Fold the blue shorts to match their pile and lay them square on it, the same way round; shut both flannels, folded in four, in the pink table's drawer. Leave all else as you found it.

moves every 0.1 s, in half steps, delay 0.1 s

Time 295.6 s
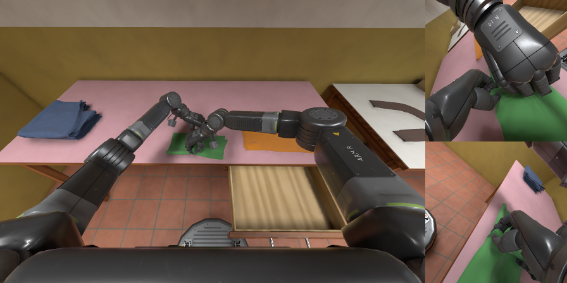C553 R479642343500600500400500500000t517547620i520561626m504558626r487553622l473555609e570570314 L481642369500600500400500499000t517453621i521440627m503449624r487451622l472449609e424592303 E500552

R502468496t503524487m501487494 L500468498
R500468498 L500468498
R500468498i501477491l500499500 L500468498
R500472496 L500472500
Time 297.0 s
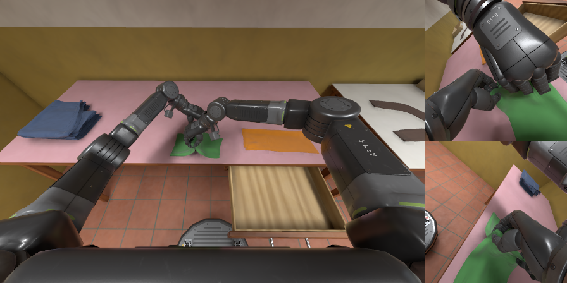C553 R480631343500600500400500499000t516547621i519561626m503557626r487552622l473554609e572564315 L481631369500600500400500499000t517453621i521440627m503449624r487452622l472449609e422589304 E500552

R500474498 L500474500
R500468498 L500466498
R502460498 L500458498
R502456498 L502454498
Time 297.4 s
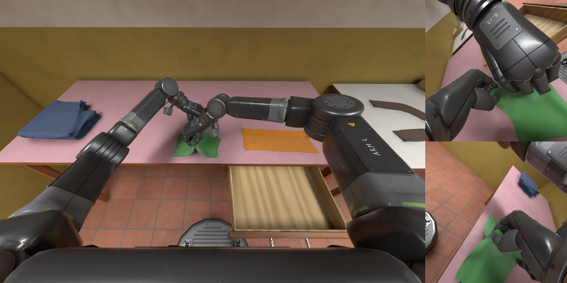C553 R480625343500600500400500499000t516547621i519561626m503557626r487552622l473554609e573561315 L481625369500600500400500499000t517453621i521440627m503449624r487452622l472449609e421587305 E500552

R502452498 L502452498498500500500
R500452498e502472502 L500452498
R502452496e506472500 L500452496
R502454496e504474500 L502452496
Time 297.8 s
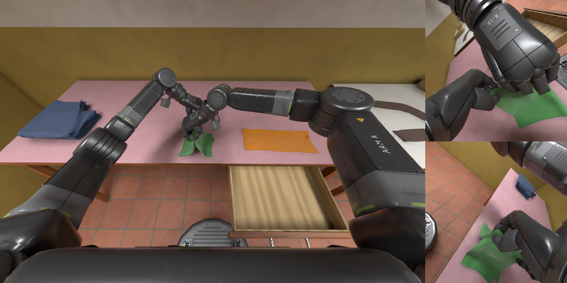C553 R480617343500600500400500499000t516547621i519561626m503557626r487552622l473554609e574556315 L481617369500600499400500499000t517453621i521440627m503449624r487452622l472449609e421583306 E500552

R502454494e502476500 L502454494
R502454490e508476498 L502454490
R501458488e506478498 L501458488
R501464488 L501464488
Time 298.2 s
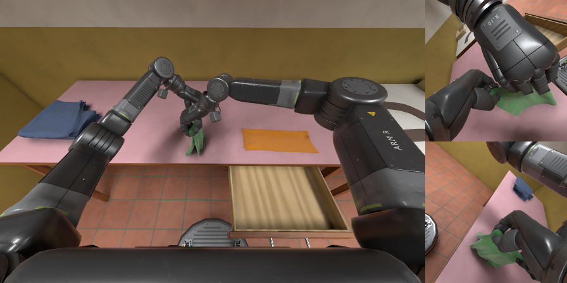C553 R480608342500600500400500499000t516547621i519561626m503557626r487552622l473554609e575551315 L481608368500600500400500499000t517453621i521440627m503449624r487452622l472449609e420580307 E500552

R502470490 L502470492
R502480492 L502480494
R502488494 L502488496
hold
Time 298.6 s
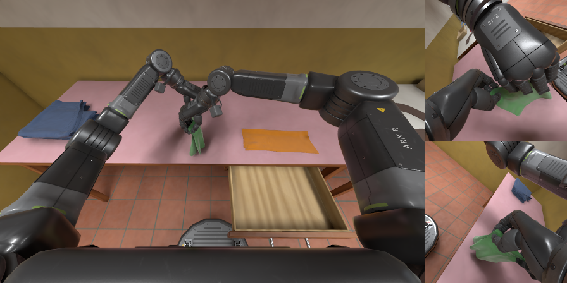C553 R480603341500600500400500499000t516547621i519561626m503557626r487552622l473554609e576549315 L481603367500600500400500500000t517453621i521440627m503449624r487452622l472449609e420579308 E500552

hold
hold
hold
hold
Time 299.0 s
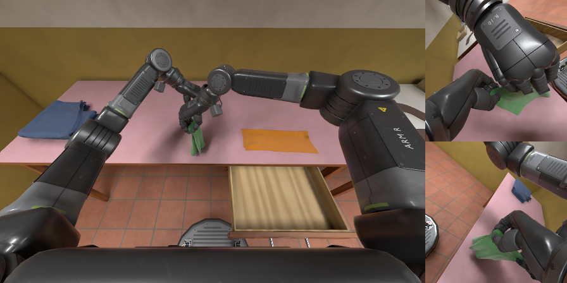C553 R480603341500600500400500499000t516547621i519561626m503557626r487552622l473554609e576549315 L481603366500600499400500500000t517453621i521440627m503449624r487452622l472449609e420579308 E500552

hold
hold
hold
hold
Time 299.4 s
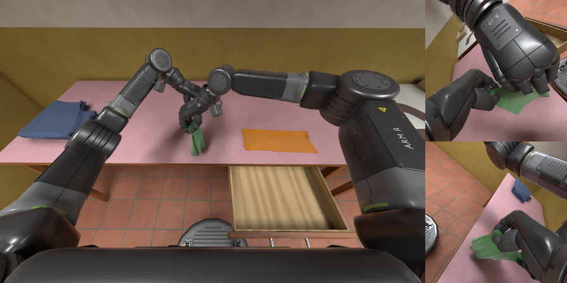C553 R480603341500600500400500499000t516547621i519561626m503557626r487552622l473554609e576549315 L481603366500600499400500500000t517453621i521440627m503449624r487452622l472449609e420579308 E500552

hold
hold
hold
hold
